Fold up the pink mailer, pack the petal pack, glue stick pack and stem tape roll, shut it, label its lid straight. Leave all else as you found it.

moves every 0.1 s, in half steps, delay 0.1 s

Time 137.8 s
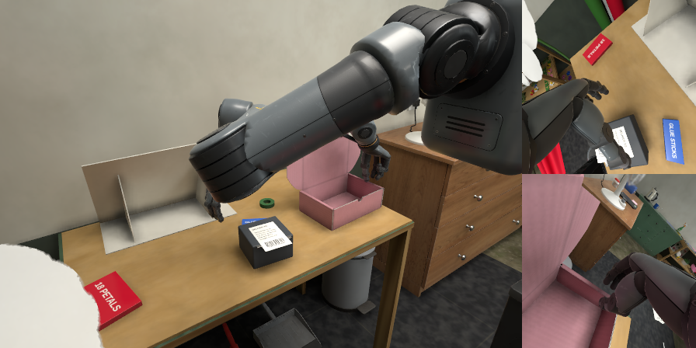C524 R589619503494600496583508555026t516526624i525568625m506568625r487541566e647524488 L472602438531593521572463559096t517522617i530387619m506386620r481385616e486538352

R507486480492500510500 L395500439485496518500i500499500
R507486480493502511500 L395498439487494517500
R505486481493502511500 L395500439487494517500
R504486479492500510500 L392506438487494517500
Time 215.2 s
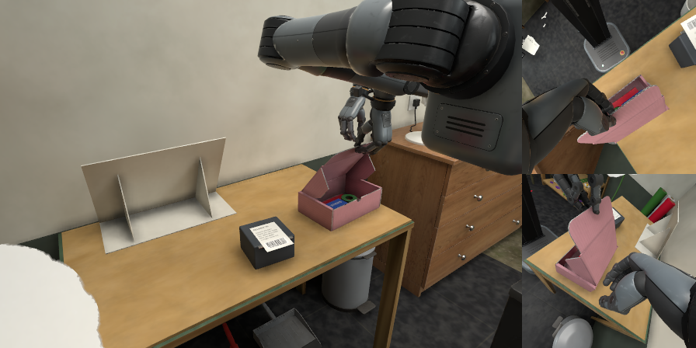C524 R581591531521598506420521444020t517528624i525565624m506565624r487540566e645542481 L571585483461572557460431560000t517460623i524446624m506447624r486457556e510509429

hold
hold
hold
Re505494504
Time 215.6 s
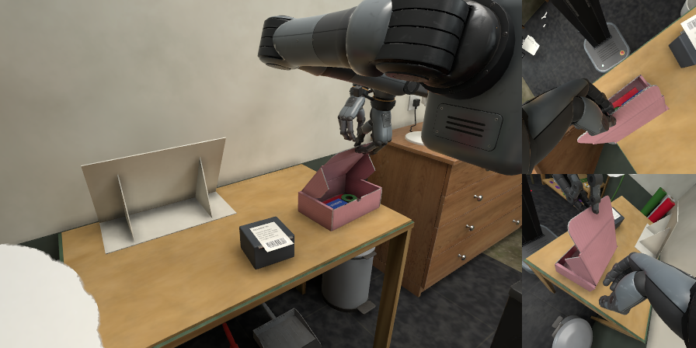C524 R581591532521598506420521444020t517528624i525565624m506565624r487540566e644542481 L571585483461572557460431560000t517460623i524446624m506447624r486457556e510509429

Re512482509
Re517472513
R500500500e516468516
R502502499e515468514
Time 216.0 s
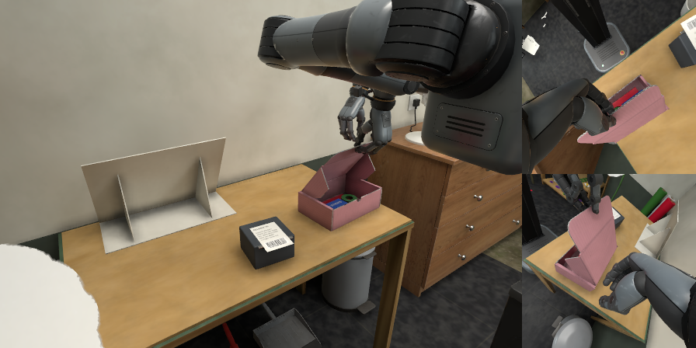C524 R581591532521598506420521444020t517528624i525565624m506565624r487540566e646539483 L571585483461572557460431560000t517460623i524446624m506447624r486457556e510508429

Re513468514
Re511466515
Re510464513
R501500502e506466510
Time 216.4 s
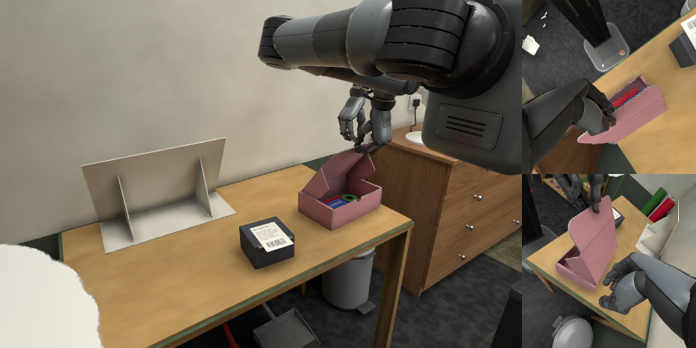C524 R581591531521598506420521444020t517528624i525565624m506565624r487540566e649532486 L571585483461572557460431560000t517460623i524446624m506447624r486457556e510509429

Re503464510
Re503462510
Re501462509
R502500499e501466506
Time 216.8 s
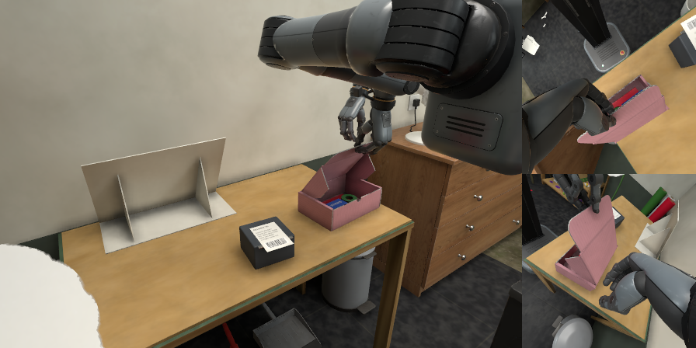C524 R581591531521598506420521444020t517528624i525565624m506565624r487540566e650524488 L571585483461572557460431560000t517460623i524446624m506447624r486457556e510508429

Re497464506
Re494462506
R501500502e491462505
Re490464503
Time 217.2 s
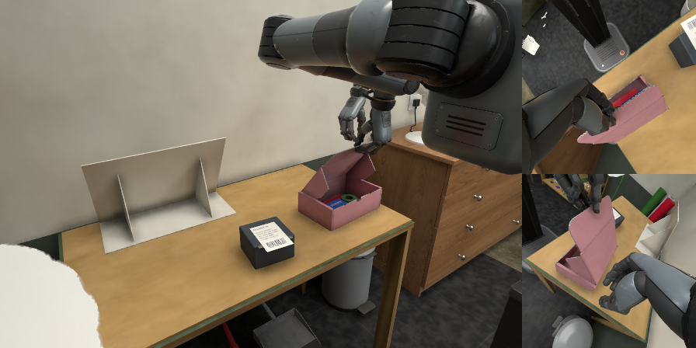C524 R581591531521598506420521444020t517528624i525565624m506565624r487540566e649516490 L571585483461572557460431560000t517460623i524446624m506447624r486457556e510508429

Re488464503
Re485464502
Re482462501
R500498500500502500500e483466498 Le500500500
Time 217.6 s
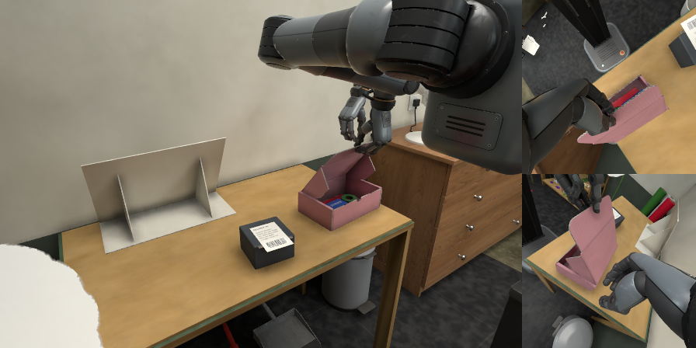C524 R581591531521598506420521444020t517528624i525565624m506565624r487540566e646506490 L571585483461572557460431560000t517460623i524446624m506447624r486457556e510509429

R501498502e490476499
hold
hold
hold
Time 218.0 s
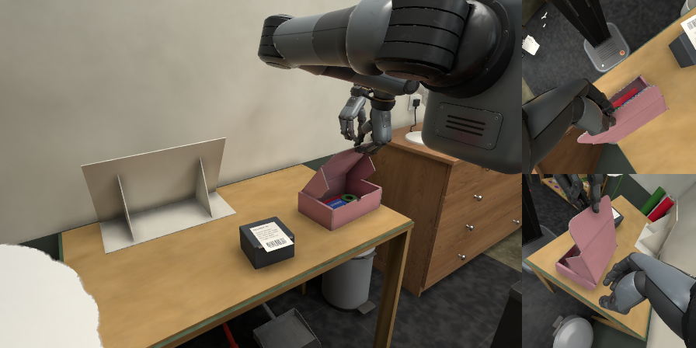C524 R581591532521598506419521445020t517528624i525565624m506565624r487540566e644503490 L571585483461572557460431560000t517460623i524446624m506447624r486457556e510508429

hold
R441514470
R384528440500498500500
R371536434
R394538446
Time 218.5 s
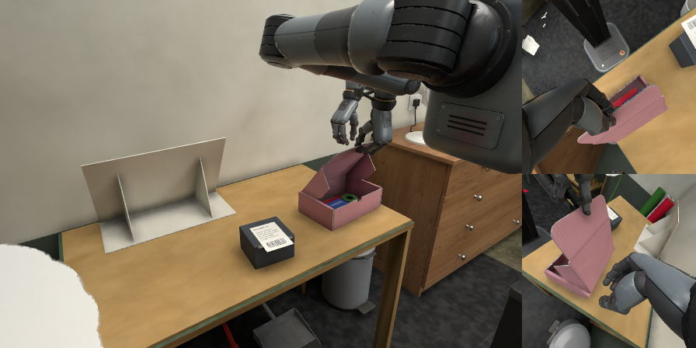C524 R569594526521598505420520444020t517528624i525565624m506565624r487540566e637506490 L572585483461572557460431560000t517460623i524446624m506447624r486457556e510508429

R432544463 Lt506472486i499514494
R469550479501500502500
R493558492
R501564495
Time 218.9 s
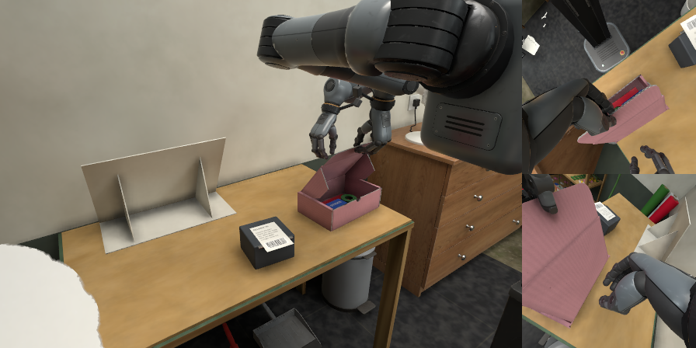C524 R553603517521598506420521444020t517528624i525565624m506565624r487540566e625514486 L571585483461572557460431560000t517460623i524446624m506447624r486457556e510508429

R503560494
R505552493
R507536492
R508522490
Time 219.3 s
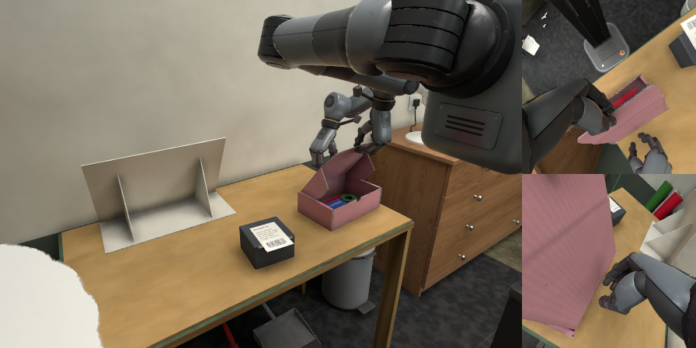C524 R554616516521598506420520444020t517528624i525565624m506565624r487540566e622524483 L571586483461572557460431560000t517460623i524446624m506447624r486457556e510508429

hold
R502502499
hold
hold
R494502490500496500500 L502504496512498509500
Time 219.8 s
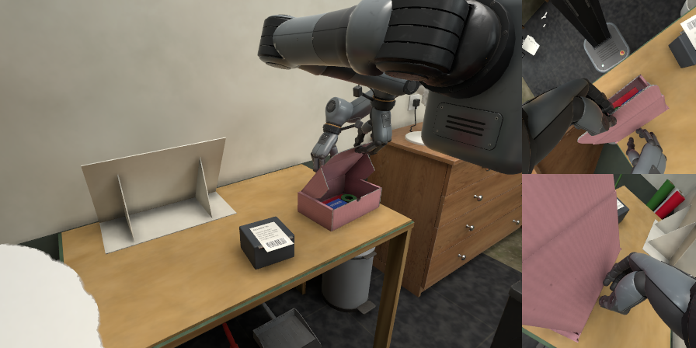C524 R555619515521598506420520444020t517528624i525565624m506565624r487540566e623525483 L571585483461572557460431560000t517460623i524446624m506447624r486457556e510508429

R489502481502492499500i500501501 L504510491524498518500
R492502482 L506512487531498521500
Ri500505502 L506514487531498521500
Ri501506501 L507516489531496521500
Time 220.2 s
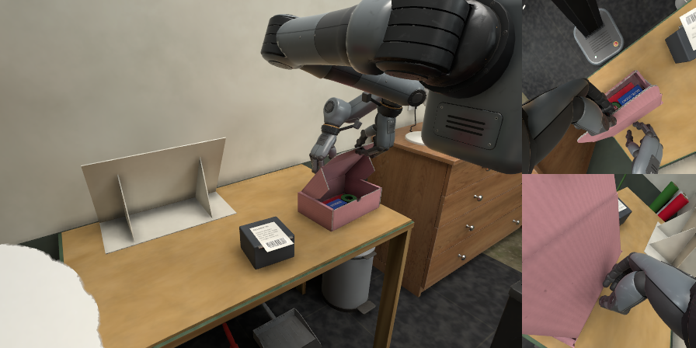C524 R553619512521598508422521442018t517528624i525561624m506565624r487540566e622525483 L572587481452556568468417546000t517461623i524447624m506447624r486457556e514509432

Ri501507501 L506516490531496521500
L506518490531498521500
Ri501507502 L506520490529500522500
R498502497 L507520492529500522500t505470485i499512495e549516520
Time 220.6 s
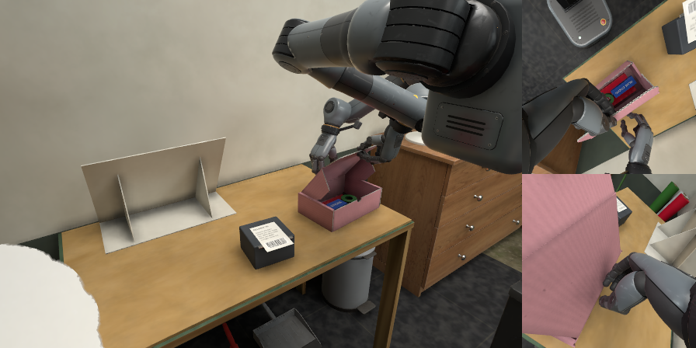C524 R553619512521598508422521442019t517528624i525563624m506565624r487540566e622525483 L573589479445535576480406528000t517462623i524447624m506447624r486457556e519511435

Ri501507502 L505522493531500521500
L503522494531500521500
L501524495531500521500
L502526496532500523500
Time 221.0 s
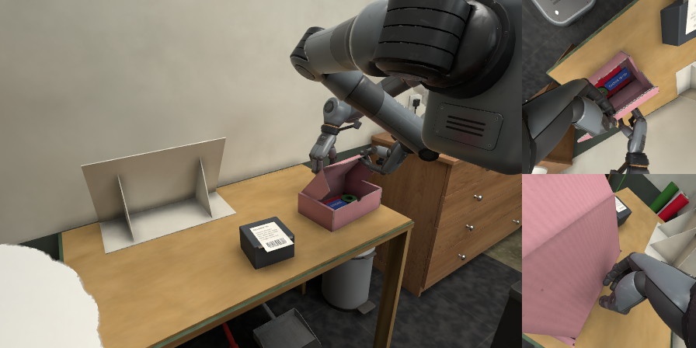C524 R553619512521598508422521442020t517528624i525565625m506565624r487540566e622525483 L574593478441509581495400507000t517462623i524448624m506447624r486457556e530516438

L502526496529500522500
L501516497519500512500
hold
Ri500505500 L498502501
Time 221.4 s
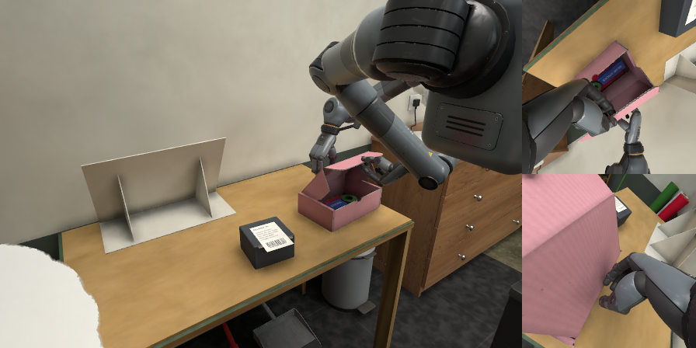C524 R553619512521598508422521442020t517528624i525565625m506565624r487540566e622525483 L574596477442485580509401488000t517462623i524448624m506447624r486457556e539523439

hold
hold
Ri500504501 L498514501504500502500t505472487i499510496m500514493
Ri500503501 L498528501t504476490i499507497m500511494
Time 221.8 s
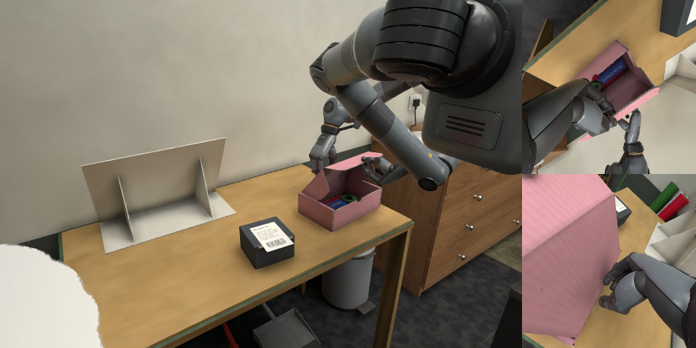C524 R553619512521598508422521442021t517528624i525566624m506565624r487540566e622525483 L574597477442485580509401488000t517462623i524448624m506447624r486457556e539523439

L496534505t504479492i500505498m500509495
L493536508t503482493i500504498m500508496
Ri500502501 L491534512500500500500t503484494i500504499m500507497
L489530513t503485495i500504499
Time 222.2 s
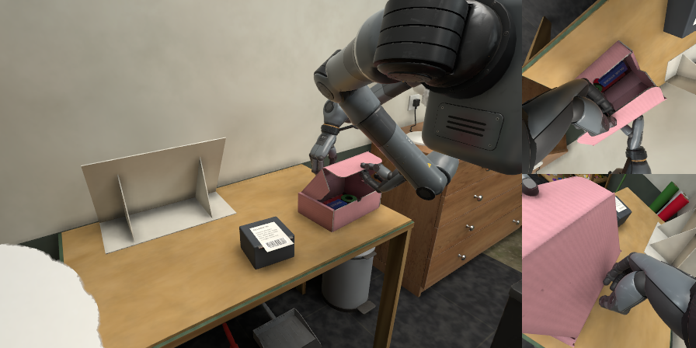C524 R553619512521598508422521442021t517528624i525566625m506565624r487540566e622525483 L574603478442483580510401486000t517461623i524447624m506447624r486457556e542529438

L490520511t502487495e494516494
Lt502488496i500504498
hold
Ri500502500 Lm500508495
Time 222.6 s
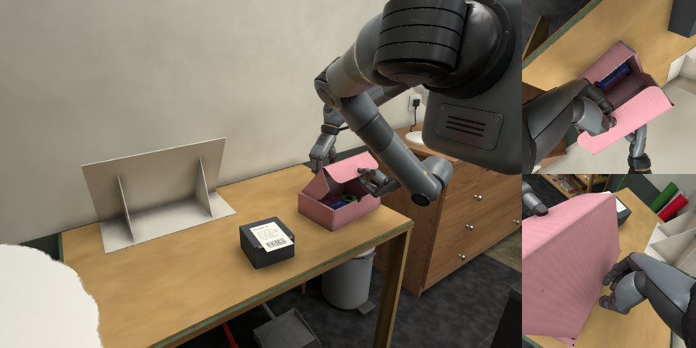C524 R553619512521598508422521442021t517528624i525566625m506565624r487540566e622525483 L573606479442483580510402486000t517461623i524446625m506446625r486457556e542531437

R502502496 L498502504t502491497i500503499m500506497
R506494487497498499500 L493510511492498493500t501497499i500501500m500502499e481506495
R510482478e516460516 L488516519484498488500t500501500i500499500m500499500e460514486
R517472474499498498500 L488516516479498484500t500501500i500499500m500499500e451514484
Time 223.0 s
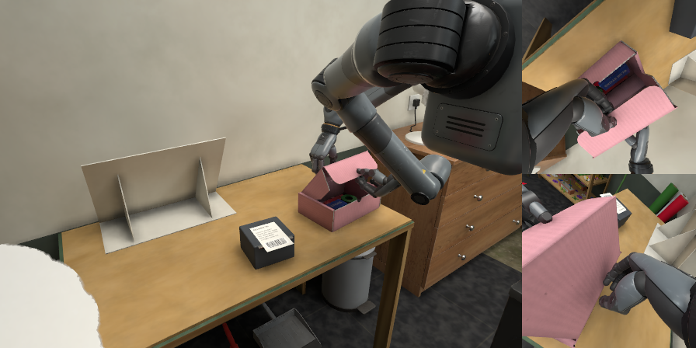C524 R553617511520598507422521441020t517528624i525565624m506565624r487540566e623523484 L572608480441487580507401490000t517462623i524445625m506445626r486457556e540531437

R521470472499498498500 L492512507477500484500t500501500i500499500m500499500e453512483
R523470468 L498508501477500484500t500501499i500499499m500498499e458500487
R523472468 L500508500478500483500t500504500i500495499m500494499r500501502e465492492
R520482475 L498508501477500481500t500510500i501489499m500487498r500502505
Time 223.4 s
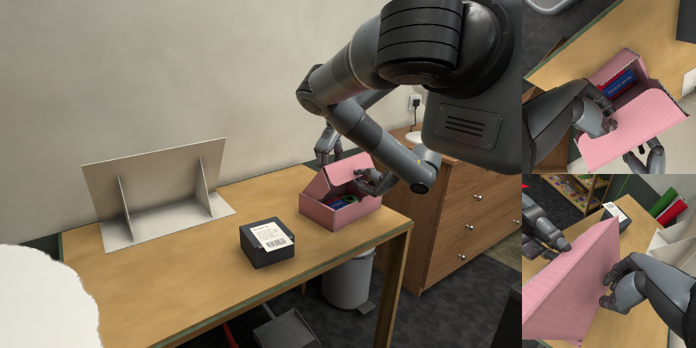C524 R557610505520598508422521441020t517528624i525565624m506565624r487540566e630510488 L572611481440509580494400507011t517468623i525441625m506441626r486457557e530533433

R515490482 L498506501476500482500t500512500i501488499m500486498r500503506
R512498484 L500506500475500480500t501512500i501493500m500493499r500502506
R510504485 L501508497475500480500t501509500i500498500m500499500r500501505
R511510487 L502508496475500480500t501506500i500501501m500502501r500500504
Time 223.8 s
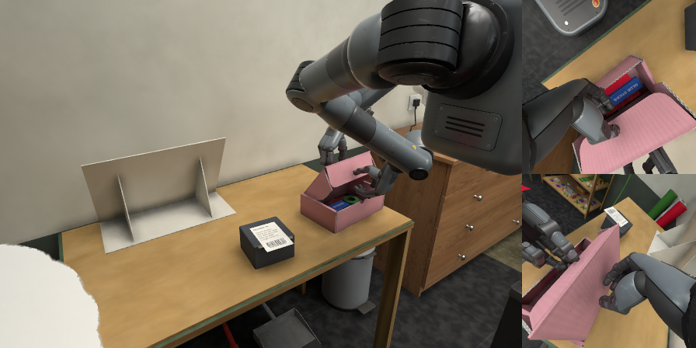C524 R559608503520598508422521441020t517528624i525565624m506565624r487540566e632507489 L572613480443529577483404523032t517478623i526430624m506429624r487460563e526531433

R513514486 L504508495476500482500
R513516486 L503512494476500482500
R513518486i500503501 L503516494478500483500t500502501
R513520486 L501520495483500487500
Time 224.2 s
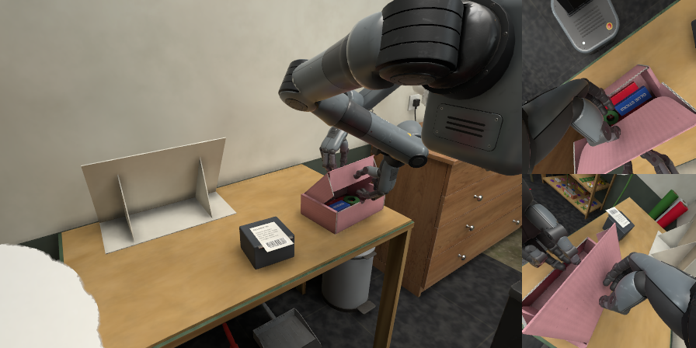C524 R560610501520598508422521441020t517528624i525565624m506565624r487540566e633507489 L574617478449551569470414541033t517480623i526431625m506431625r487460566e520530431

R513520486 L502524496489500493500t500501501
R514520487 L502526496
R512520488 L504526495t500501501
R512522488 L503528494499500498500t500499501
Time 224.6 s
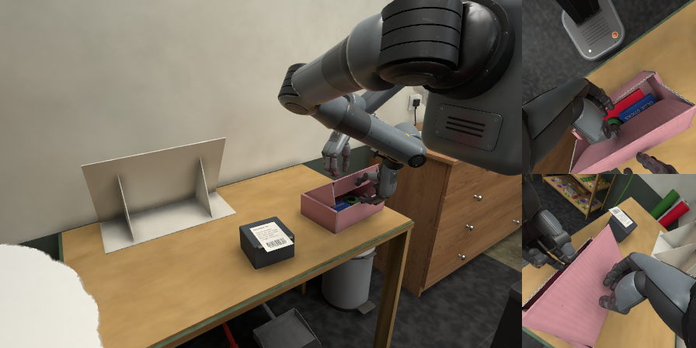C524 R561612499520598508422521441020t517528624i525565624m506565624r487540566e634508489 L575621476450555567467417545025t517477623i526431625m506440622r487460566e521533430

R510522489i500504501 L501530495t500498500i500502499m500493502
R510520489 L501528497t500494499i500503499m500492503r500500497
R509518492 L499526498i500499500
R506514494 L496520500t499501500m500488506r500500497
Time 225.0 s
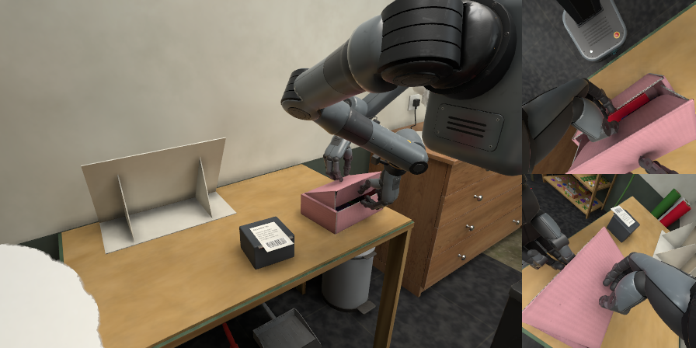C524 R562614498520598508422521441020t517528624i525565624m506565624r487540566e634510489 L577625475451556567466417545009t518468622i525438623m506447617r487460565e522535429

Li501493502m500485507r500500497
Lt499506502r500499498
Lm500483508
L496512500t499507502r500500501
Ri500505502 L497504499i501491503r500500502
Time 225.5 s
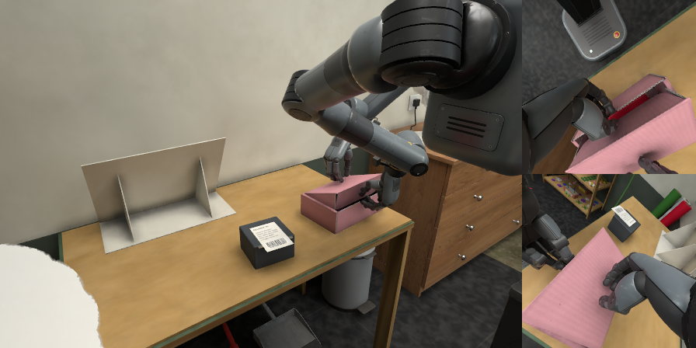C524 R562615498520598508422521441020t517528624i525564624m506565624r487540566e634510489 L577625475451556567467417544005t518466622i525441622m506449616r487459561e522536429

R505510497 L500494496t499507501
R510512489 L511490480t499507501r500500502
R513516483499500498500 L522488466m500486506
R512518481 L526478466t499506502r500501503
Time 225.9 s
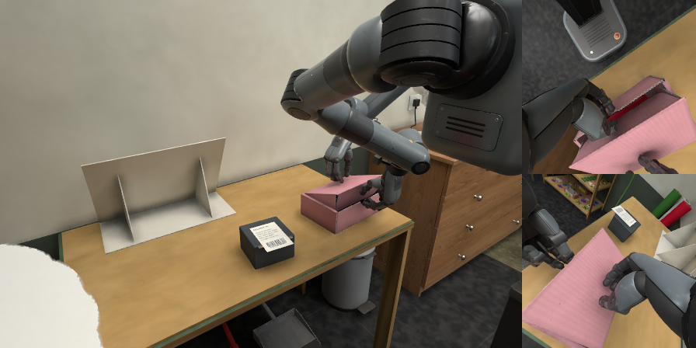C524 R563615497520598507422521441020t517528624i525565625m506565624r487540566e635510489 L578624472451556567467417545017t518469622i525433625m506436623r487459564e522535429

R512518484i500505500 L524468470t499506502i500499500
R508520490 L520456475t500503501m500499500r500500502
R506524494500502500500 L515452482t500501500
R505524493 L508468490
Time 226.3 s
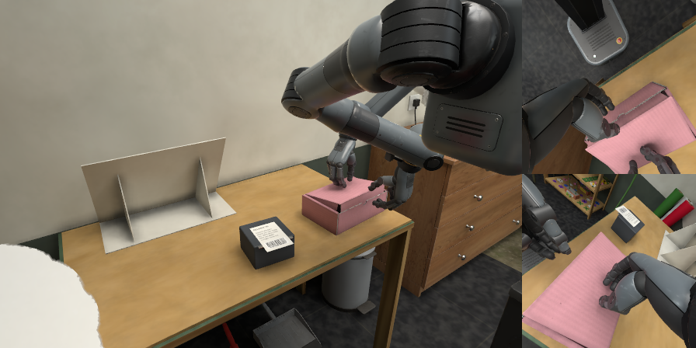C524 R565619494521598507422521441021t517528624i525567625m506565624r487540566e636512489 L583616465451556567467417545028t517476624i525431625m506431624r487460567e522533430

R507520489i500503500
R511516487i500503500
R513516486i500502501
R515514482
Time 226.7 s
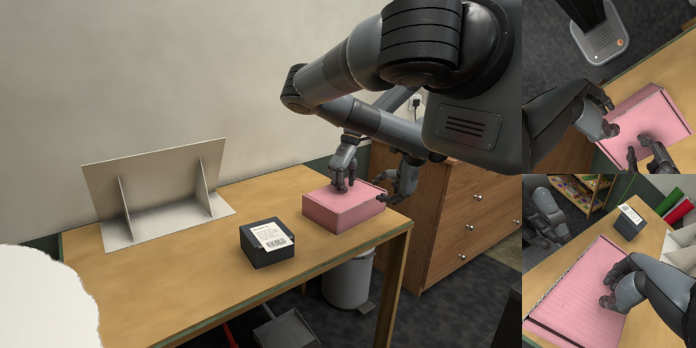C524 R566622493520598507422520441021t517528624i525567624m506564624r487540566e636513489 L583613465451556567467417545028t517476624i526431625m506431624r487460567e522532431

R518516480i500502501
R515516486m500502502
Rm500503502
Ri500506502m500504502
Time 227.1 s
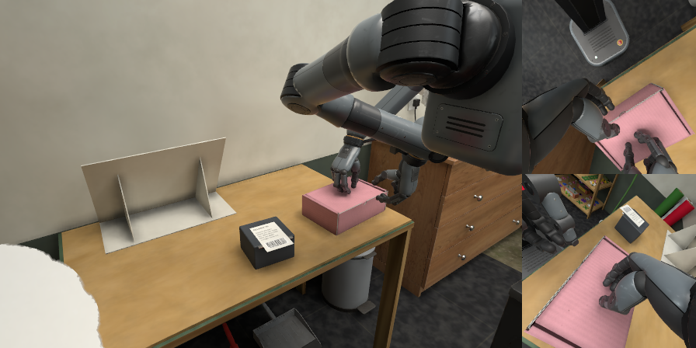C524 R567622490520598507421520442018t517528624i525563624m506563623r487540566e638512490 L583613465451556567467417545028t517476624i526431625m506431624r487460567e522532431

hold
R509512495m500505503
R509504495i501507502m500506503
R507492496
R505462497i501506501
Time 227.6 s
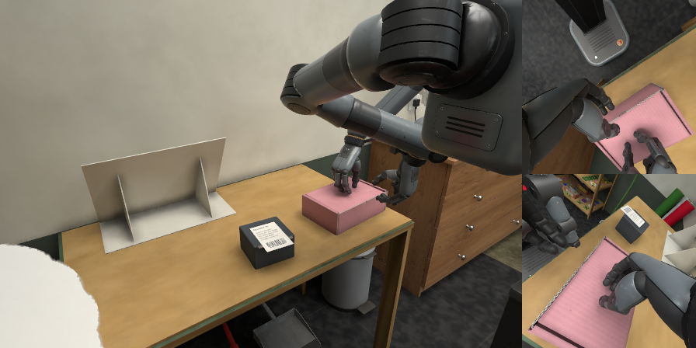C524 R568622490520598507421520441021t517528624i525566625m506564625r487540566e638512490 L584613465451556567467417545028t517476624i526431625m506431624r487460567e522532431

R502436499i500500499
R499450498i500496499m500498499 L499498498
R499482498m500497498
hold
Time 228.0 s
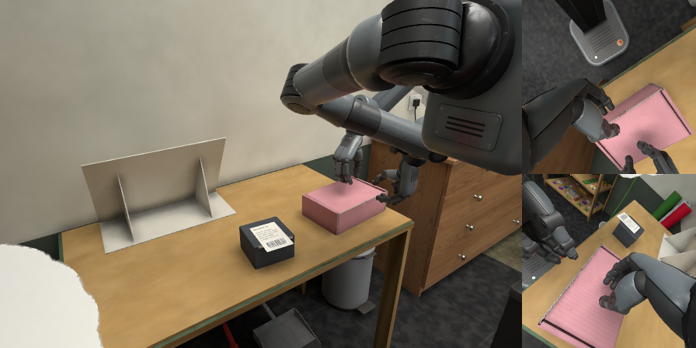C524 R568612489521598507422521441022t517528624i525567625m506567626r487540566e640504490 L583613465451556567467417545028t517476624i526431625m506431624r487460567e522532431

Ri500499500
B500500501
B499500508
B498500521
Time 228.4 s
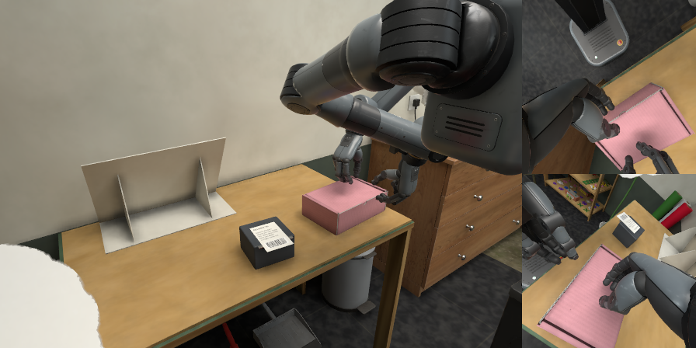C524 R568612489521598507422521441021t517528624i525566625m506565624r487540566e639504490 L583613465450556566467417545028t517476624i526431625m506431624r487460567e522532430

L499500498 B496500537
B494500551
R495500496 B493500561
L498500497500498500500 B493500569
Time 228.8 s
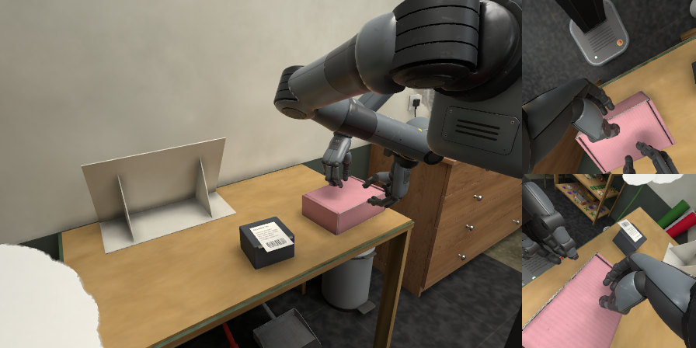C524 R553613480520598509431521431021t517528624i525566625m506565624r487540566e624504491 L572613458442556559461417540028t517476624i526431625m506431624r487460567e516532416

L499500498 B492499574
R500500500500498500500 B492499575
B492499572
B492499567
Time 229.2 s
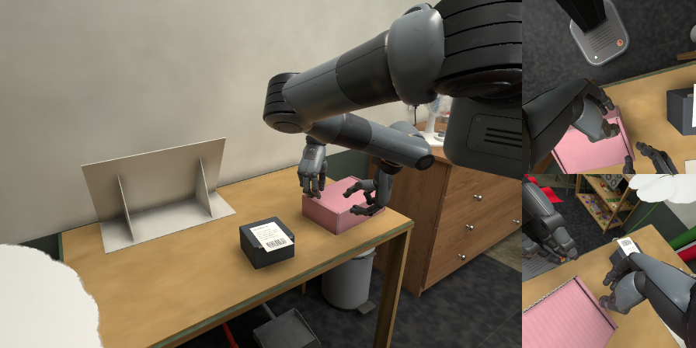C524 R535612465517598513446521418021t517528624i525566625m506565624r487540566e605504489 L558613447431556546454417531028t517476624i526431625m506431624r487460567e511532397

B493500559
B495500547
R502500503 B496500534
B498500520
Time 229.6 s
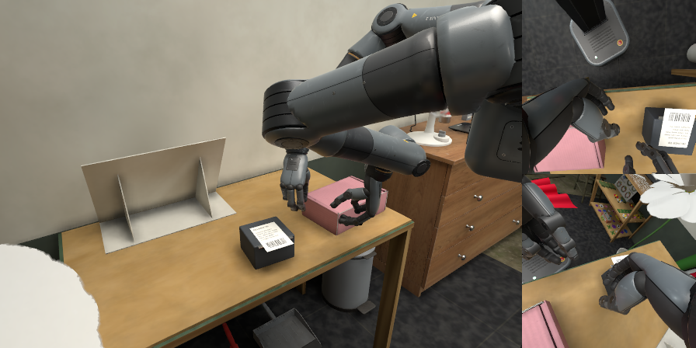C524 R522612448515598516461521410021t517528624i525566625m506565624r487540566e584504483 L547613434424556533449417523028t517476624i526431625m506431624r487460567e510532374

R502500503500502500500
R502500503 L502500503500502500500
hold
hold
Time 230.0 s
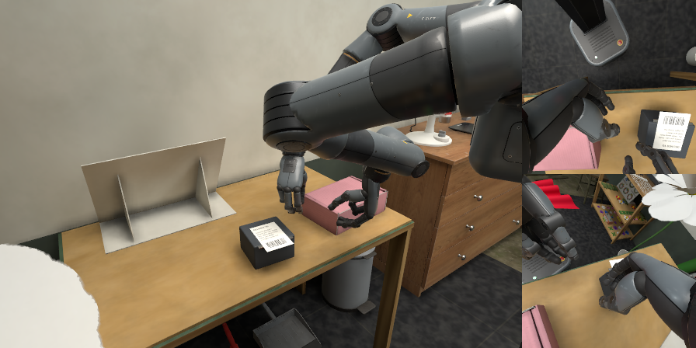C524 R521613447515598516462521410021t517528624i525566625m506565624r487540566e582504483 L546613433424556533449417522028t517476624i526431625m506431624r487460567e510532373

hold
hold
R489462477506484503500t500496500i500504500m500504500
R476432451513468506500t500495500m500505500
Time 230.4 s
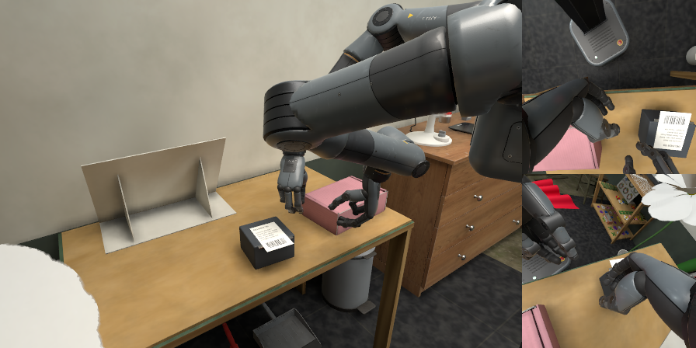C524 R520610446513597518465522409022t517528624i525566625m506566624r487540566e582501482 L547613434424556533449417523028t517476624i526431625m506431624r487460567e510532373

R467442431519452510500
R466474422524438509500
R465494423526432505500
R466504425525434504500
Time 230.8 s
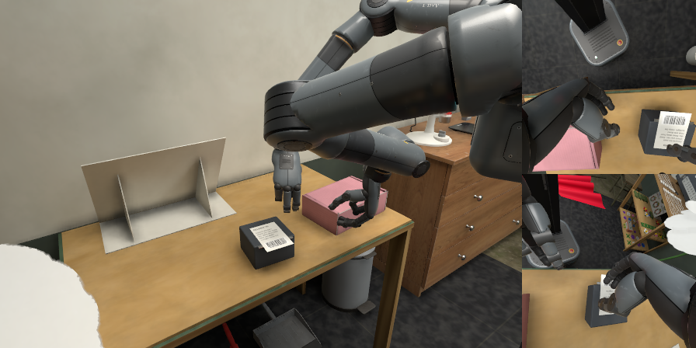C524 R514602433498594534498534406030t517524624i526569625m506570624r487540566e573494473 L547613433424556533449417523028t517476624i526431625m506431624r487460567e510532373

R467524427524440502500
R469542430522450501500
R481532456514470501500
R494512485
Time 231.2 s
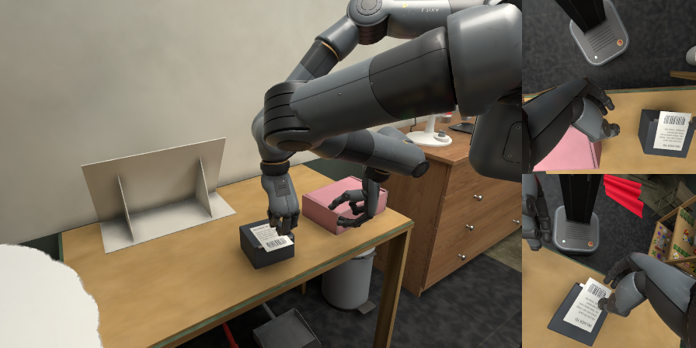C524 R506608418480587546535550421030t517523624i526570625m506570624r487540566e559499451 L546613433424556533449417522028t517476624i526431625m506431624r487460567e510532373

hold
hold
hold
hold
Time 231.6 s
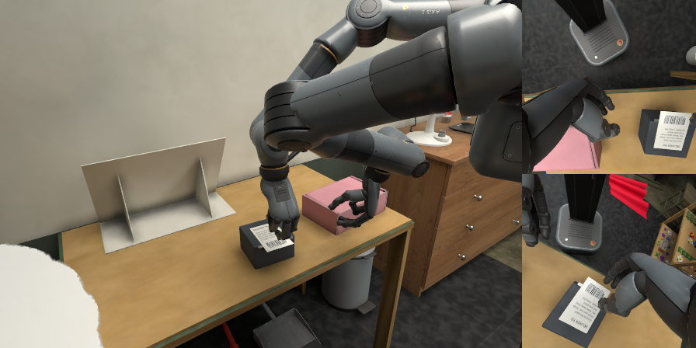C524 R506608418480586546535550421030t517523624i526570625m506570624r487540566e559499451 L547613434424556533449417523028t517476624i526431625m506431624r487460567e510532373

R505540493499498498500e501550509
R508578490499496498500e503590510
R508580498500496500500e503582501
R500556507
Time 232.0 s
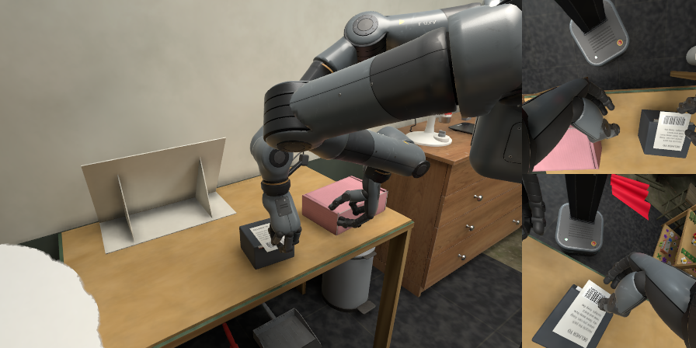C524 R507619417480587545536550421030t517523624i526570625m506570624r487540566e559509452 L547613433424556533449417523028t517476624i526431625m506431624r487460567e510532373

R495536512
R494522513
R492512518
R491506524
